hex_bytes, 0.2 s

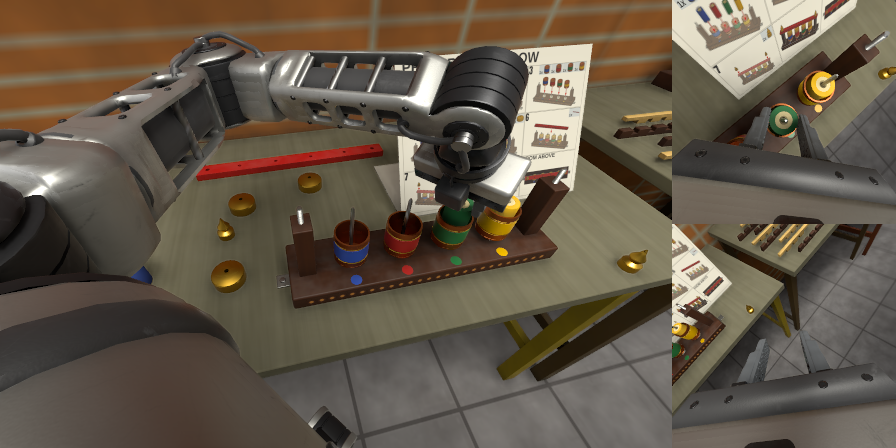R 497 150 3, 35 71 61, 87 0 -50, 43. L 182 284 315, 33 86 38, 77 -1 -64, 37. Base. Head 38 47. Camera 1167, 0 73 69, 100 0 0

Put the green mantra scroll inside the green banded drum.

8008008008008008009AD7C7800865800800800B2B800800800800800
